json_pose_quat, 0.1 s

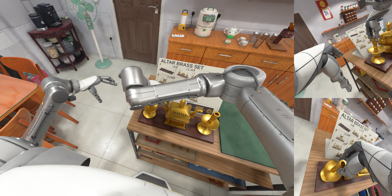R 504 125 179, 1 1 -100, 86 -50 0, 21, tips 15 30 134, 26 67 135, 7 67 135, -11 47 60. L 469 362 177, 25 -38 -89, -88 30 -37, 104, tips 9 10 133, 25 -112 135, 6 -113 135, -11 -113 131. Base. Camera 127 26 652, 60 19 -78, 30 -95 0
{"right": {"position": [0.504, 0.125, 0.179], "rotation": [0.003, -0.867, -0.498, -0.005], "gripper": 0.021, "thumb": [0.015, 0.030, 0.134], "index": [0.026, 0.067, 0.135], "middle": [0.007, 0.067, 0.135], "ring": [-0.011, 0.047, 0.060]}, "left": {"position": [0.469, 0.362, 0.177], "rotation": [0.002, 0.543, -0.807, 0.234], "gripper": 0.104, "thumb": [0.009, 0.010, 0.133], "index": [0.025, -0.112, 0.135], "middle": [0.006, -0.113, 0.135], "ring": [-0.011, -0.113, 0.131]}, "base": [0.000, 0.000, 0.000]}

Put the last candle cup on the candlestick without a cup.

{"right": {"position": [0.502, 0.124, 0.179], "rotation": [-0.001, -0.932, -0.363, 0.000], "gripper": 0.006, "thumb": [0.011, 0.045, 0.130], "index": [0.024, 0.057, 0.132], "middle": [0.007, 0.059, 0.132]}, "left": {"position": [0.469, 0.363, 0.177]}}
